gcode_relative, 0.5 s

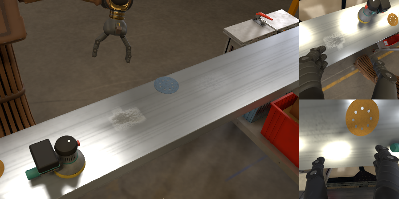R 699 -236 1115, 0 0 -100, 0 100 0, 126, tips 0 -75 145, 23 74 147, 0 74 147, -23 74 147. L 506 387 1269, 31 -32 -90, -48 -87 14, 115, tips 0 67 145, 23 -66 146, 0 -66 146, -23 -66 146. Camera 1417 -108 2069, -56 44 -71, 55 83 9

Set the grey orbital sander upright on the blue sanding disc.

T1 G91 G1 X-0.1 Y0.0 Z0.0
T2 G91 G1 X67.2 Y-73.4 Z-25.6 A-2.3 B-7.7 C-15.1 S116.1
